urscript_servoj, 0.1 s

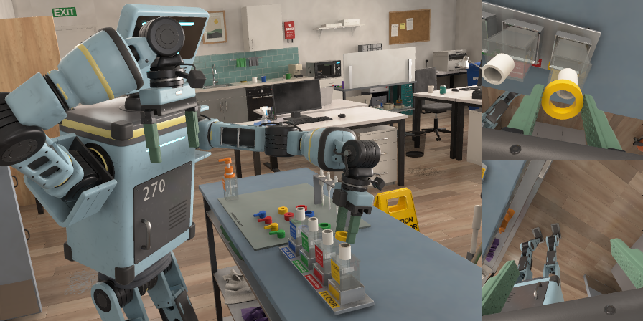R joints 146 50 -96 101 -55 111 -124, 361 -270 1335, 0 0 -100, 0 -100 0, 110. L joints 97 4 -81 37 -87 96 -102, 589 74 1036, -16 -15 -98, 71 -71 -1, 45. Torso joints 506. Base. Camera 886 -922 1515, -49 84 -25, 87 48 -9
servoj([2.5432, 0.8702, -1.6827, 1.7599, -0.9592, 1.9449, -2.1598]) # right
rq_move(0) # right
servoj([1.6894, 0.0724, -1.4160, 0.6515, -1.5140, 1.6682, -1.7716]) # left
rq_move(151) # left
set_torso([0.506])
set_base([0.000, 0.000, 0.0000])

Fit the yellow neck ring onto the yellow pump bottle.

servoj([1.6819, 0.0582, -1.4196, 0.6305, -1.5190, 1.6555, -1.7799]) # left
rq_move(173) # left
set_base([0.000, 0.000, -0.0001])
